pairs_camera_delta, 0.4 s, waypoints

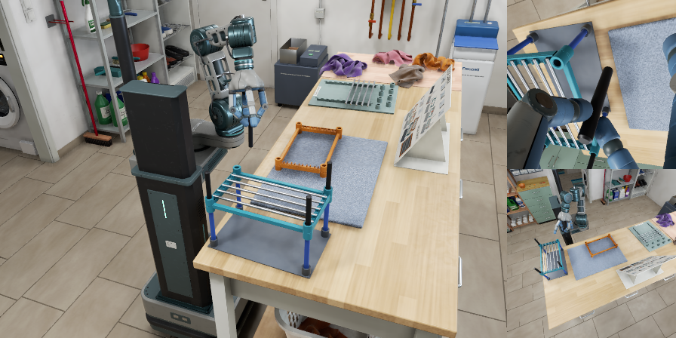R -11 -148 1397, 11 98 15, 99 -12 11, 7, tips 0 -12 155, 97 0 156, 0 14 156, -97 0 156. Base. Camera 1812, -4 -84 -55

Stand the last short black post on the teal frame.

position x=+1 y=-1 z=+1 rotation rx=-0.1 ry=+0.0 rz=+0.0 grip=-7 thumb thumb_x=+0 thumb_y=+23 thumb_z=-15 index index_x=+0 index_y=+0 index_z=+0 middle middle_x=+0 middle_y=-38 middle_z=-31 ring ring_x=-1 ring_y=+0 ring_z=+0 | base forward=-14 left=+0 turn_left=+0.2
